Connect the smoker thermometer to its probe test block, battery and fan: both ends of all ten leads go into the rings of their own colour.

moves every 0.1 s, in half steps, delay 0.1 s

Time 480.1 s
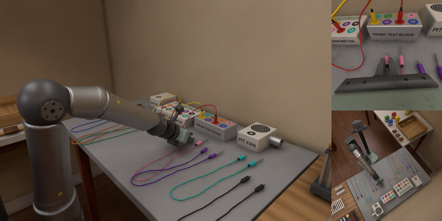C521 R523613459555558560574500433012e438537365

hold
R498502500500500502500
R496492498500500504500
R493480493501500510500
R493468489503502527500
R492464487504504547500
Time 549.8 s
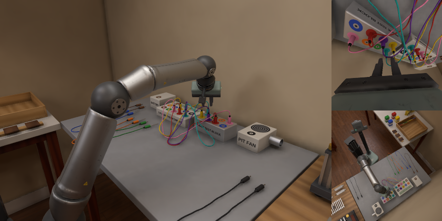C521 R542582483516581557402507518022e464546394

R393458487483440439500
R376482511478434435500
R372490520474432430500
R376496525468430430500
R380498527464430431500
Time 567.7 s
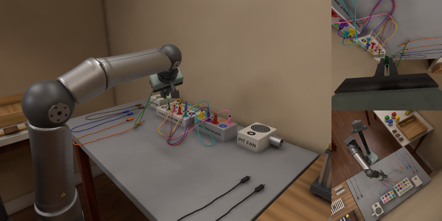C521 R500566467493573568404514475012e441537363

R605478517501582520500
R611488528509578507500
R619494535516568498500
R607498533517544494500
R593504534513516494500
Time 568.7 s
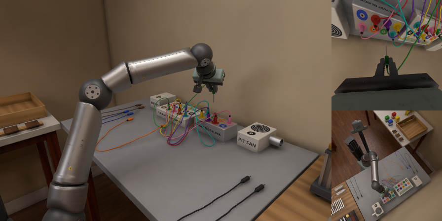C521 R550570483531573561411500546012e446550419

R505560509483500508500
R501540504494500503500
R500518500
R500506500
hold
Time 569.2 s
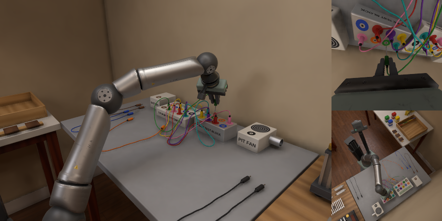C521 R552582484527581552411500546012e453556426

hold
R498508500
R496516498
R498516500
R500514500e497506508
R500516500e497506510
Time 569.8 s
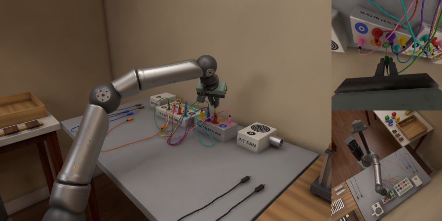C521 R551585484527581553411500546012e451556425

R500520500
R500526500
R500532500
R500536500
R500546500498500502500
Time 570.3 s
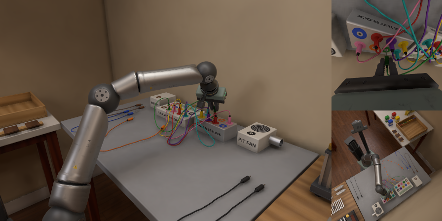C521 R551591484527580553411500546012e450556427

R502552502494500503500
R501562504489500507500
R502544502
hold
R500516500498498502500
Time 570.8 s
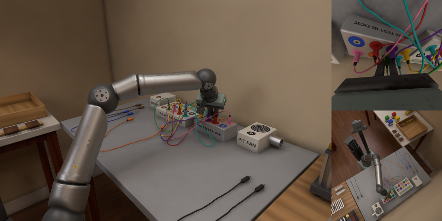C521 R552597484527581552411500546012e450557428

R500504500500498500500
R500500498
hold
hold
hold
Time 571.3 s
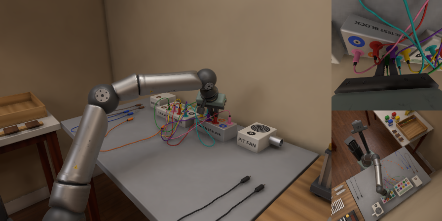C521 R552597484527581552411500546012e449557427

hold
R500500498500500500510
R500500498500500500507
hold
hold
R499496496
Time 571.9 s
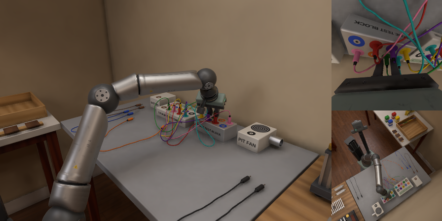C521 R551596484527581552411500546019e450557427

R495484489
R491462477e489488489
R485438460e485480478
R470422450489482491500
R453418444473456476500
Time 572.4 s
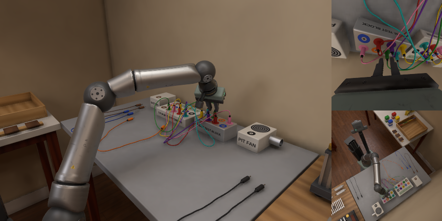C521 R549587478527581552410501544019e447554425

R432432449460434465500
R412456463454420462500e443464455
R402478480454414466500e443470457
R401492490453410470500e451476456
R402498494455408474500e463480457
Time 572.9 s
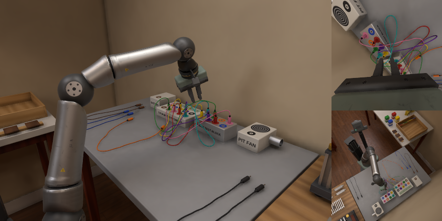C521 R527573468524590536411535472019e435544412

R405502498456406480500e472484462
R405506498458404485500e480486465
R405510500461402491500e486488466
R403516502466402496500e490490468
R403528504470402500500
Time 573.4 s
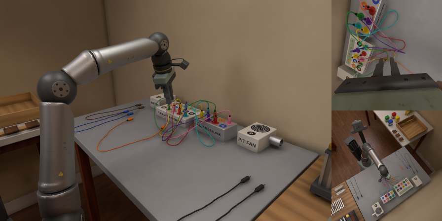C521 R501575468514598516477519405019e428540400

R411548505473402505500
R435576508477404507500
R461592509483420510500
R485590510489444509500
R501574506495468505500e495508528
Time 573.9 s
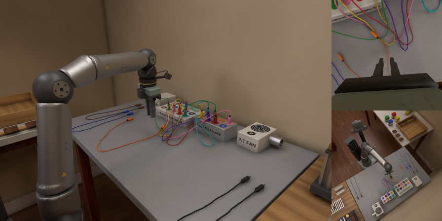C521 R483593470502600502557500418019e426539397

R505550505498486502500
R502526502
R502510500
hold
hold
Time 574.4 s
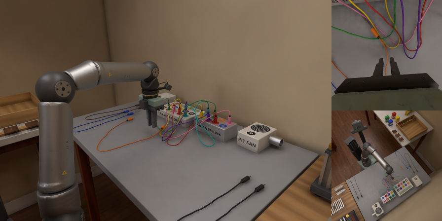C521 R484603471500600500565500424019e426540401

hold
R502510500
R502524500
R504544500
R504554500
R502546500
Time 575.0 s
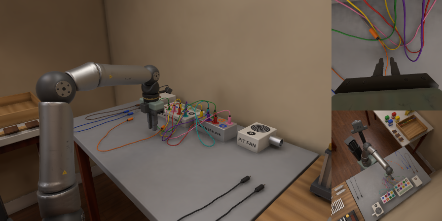C521 R484608471500600500565500424019e426540402

R500530500500500500481
R500516500
hold
hold
hold
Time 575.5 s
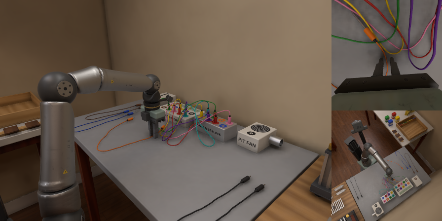C521 R485615471500600500565500424019e426541404

hold
R500500498
R498490498500502500500
R495480495500504500500
R479472491500506500500
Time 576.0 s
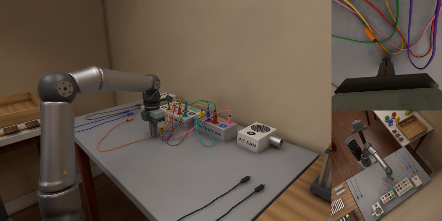C521 R484614471500600500564500423002e426541403

R461472487500510500500
R450480484500512500500
R444490481500512500500
R440496480500514500500
R438502480500514502500
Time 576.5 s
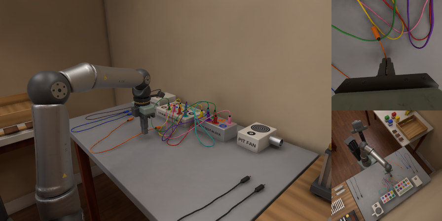C521 R474609467501600500557500418002e426537391

R442512483500512502500
R451520486500510500500
R471522490500508500500
R489522495
R498514500
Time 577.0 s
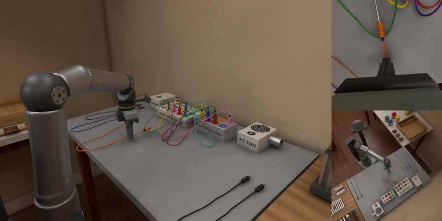C521 R460612463500600501548500412002e430536379

hold
hold
hold
hold
hold
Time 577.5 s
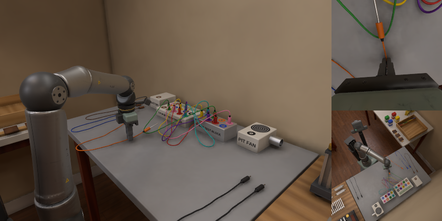C521 R460614463500600501547501412002e430536380

hold
R490496499500504500500
R476492497500510500500
R458490497500516500500
R443492501498524500500
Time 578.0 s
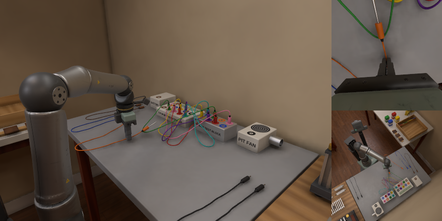C521 R458613463500600501544501410002e431536378

R437502504498528500500
R439510506500526500500
R453510506502520502500
R471508506500512502518
R486506502
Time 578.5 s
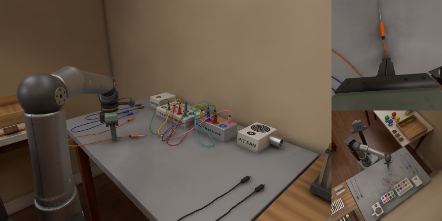C521 R443614464500600500523500403002e431536376

R496502500500502500500
hold
R500500500
hold
hold
R500490500
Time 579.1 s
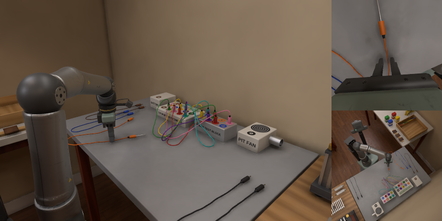C521 R441614464500600500521500402020e430536376

R500478500500498496500
R504466500504498482500
R508458503509498463504
R521460507513496441500
R535466512517494426504
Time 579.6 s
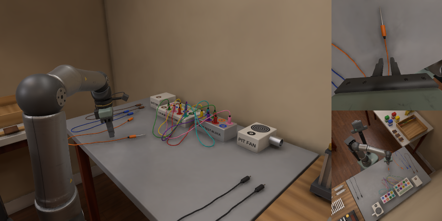C521 R442608464514599503522500402022e432536373

R538476515519494430500
R534484514515496441500
R527492509511498461500
R517496506507498477500
R512498503
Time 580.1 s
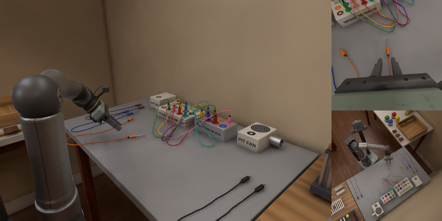C521 R450602468564575517526500403026e431536371

hold
hold
hold
R506504501500500496500
R514510502501498492500
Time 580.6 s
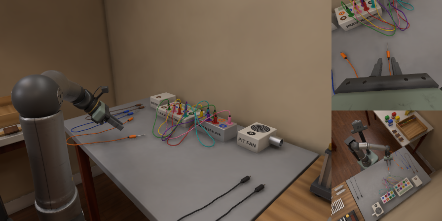C521 R452601468567572519526501404026e431536372

R528520503504498484500
R538528505507498477500
R539536507506496481500
R535540506503496488500
R524534503
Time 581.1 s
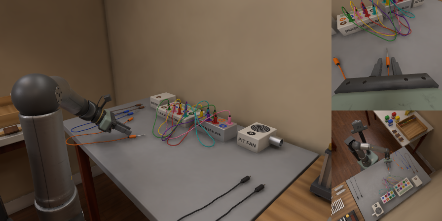C521 R461609469577560523529500404026e429536374

R510524501500500498496
R502514500
R500508500500500500479
hold
hold
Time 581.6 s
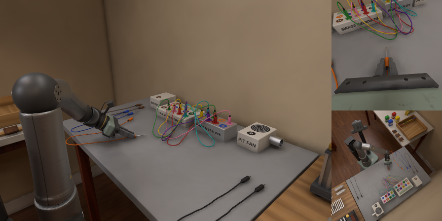C521 R463613470578558524529500404012e427536377

hold
R500500498
R496490498500502504500
R492476497503502508500
R486452496510500519500
R483428492516502532500e551504434
R484406482526506548500e569512412
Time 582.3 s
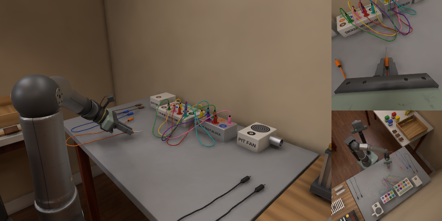C521 R461605469571565526528508404012e430536372

R494394471534510563500e579522399
R518396450543516572500e588540380
R544410435549522579500e591560372
R561424431550528583500e586572380
R568434438546532586500e573572400
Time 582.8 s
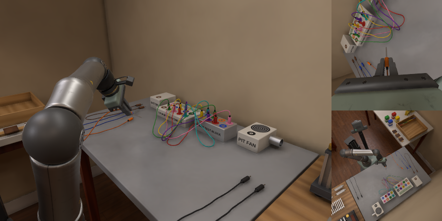C521 R465579456527582550494553415012e452545342

R575440447535538587500e557562431
R584444456526542586500e541546459
R601454482514550580500e524514499
R616466508501558573500e513482540
R621478535491564559500
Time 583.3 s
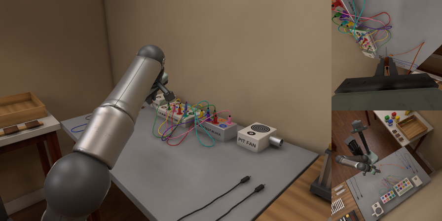C521 R490564446490572569423538449012e466558326

R621486545484566544500
R621492551488566533500
R620494553495564522500
R620496555506560513500
R622500558516552504500
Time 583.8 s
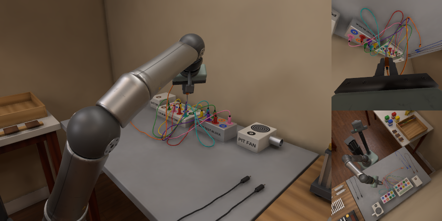C521 R523561458503575566400502503012e467548351

R622502558520534499500
R622506560521516495500
R619518561
R603532561498500498500
R563556548486500500500
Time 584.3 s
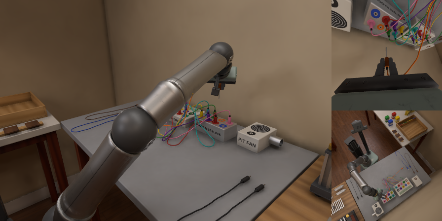C521 R556564473518565574403499524012e484555367

R521572527475500503500
R502566512475500503500
R501556510479500503500
R494538499486500502500
R489526495488498502500
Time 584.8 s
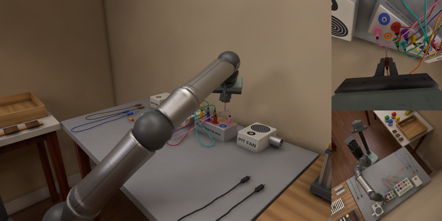C521 R561580479515578561403500525012e492564382

R486514484
R484506484
R488498486
hold
hold
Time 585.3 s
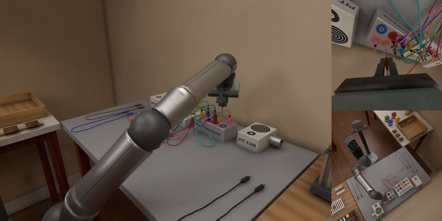C521 R558582476514581557403500524012e491561379

hold
hold
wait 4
R500514500
R502526500
R502524500
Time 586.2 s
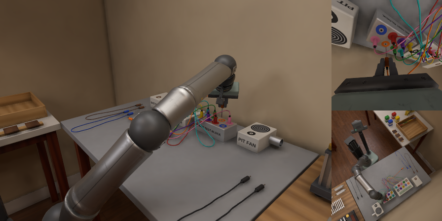C521 R558584476514581557403500524012e491562378

R500516500
R500516500
R500518500
R500526500
R500534500
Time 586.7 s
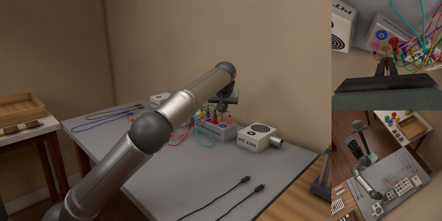C521 R558590476514581557403500524012e491562376

R500540498
R502544500498500502500
R502550502494500503500
R502550502492500503500e503504510
R502534502
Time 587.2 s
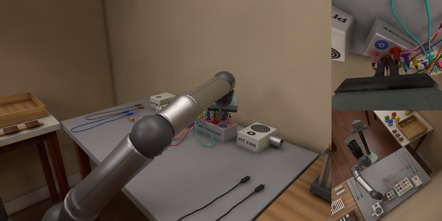C521 R558598476514581557403500524012e492563374

R502530502
R502518500496500501500
R502506500500500500500
R500502500
hold
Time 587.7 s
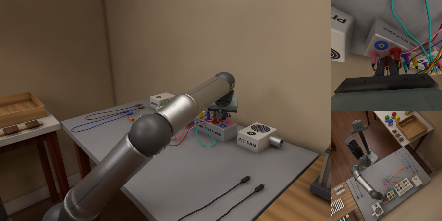C521 R558598476514581557403500525012e492562374

hold
R500502500500500500510
R500502500500500500507
R498504500
hold
R499498496
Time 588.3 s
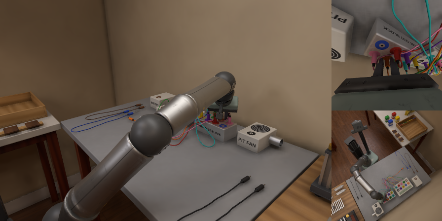C521 R558598476514581557403500524018e492562374

R497488492
R495464479
R490436467
R488412450500502500500
R486404438501504504500
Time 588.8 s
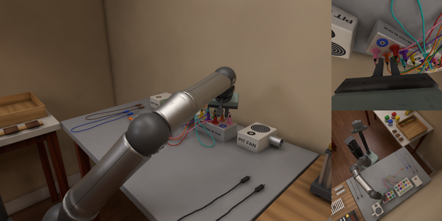C521 R557591472514581557403500525019e490560373

R465408443504512515504
R434424464508522531500
R405452500509532543503e445462487
R389480531508538551500e442462499
R378496555505540559500e448468510
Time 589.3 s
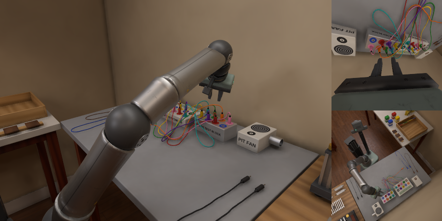C521 R543569462507580559411479539026e478552367

R382504560502544565500e457476519
R383506566498546566500e465482526
R385508566491546569500e474486531
R387510566487546571500e481490536
R387512566481546570500e487496539
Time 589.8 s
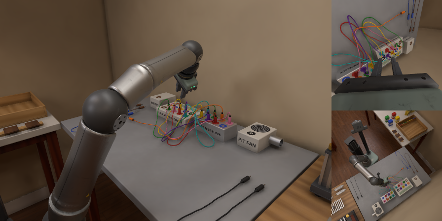C521 R511570479485578561461439568026e467545372

R389514569475546567500e495500544
R389518569469544567500e500504548
R391526567466540562500e504508551
R395536566465538556500e505510553
R406554559464536550500e508512549
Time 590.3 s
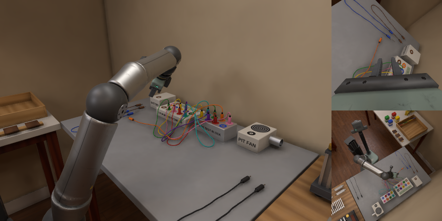C521 R480575497460575554530456584026e465545385

R423576549464532544500
R447586536469526534500e532524532
R471586521479516524500
R489570509488508513500
R496548503496504503500
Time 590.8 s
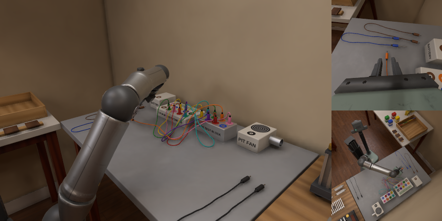C521 R462595509446572544561498579026e471550396

R498526502
R500510500
hold
hold
hold
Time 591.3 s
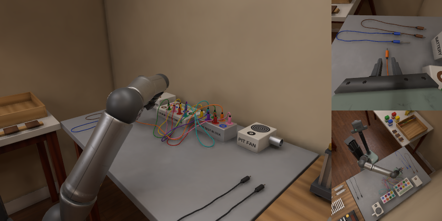C521 R461601510446572544563500578026e473552396

R496504503502502502500
R489510509505504507500
R482520516510508513500
R475528523516512518500
R473536525514510514500
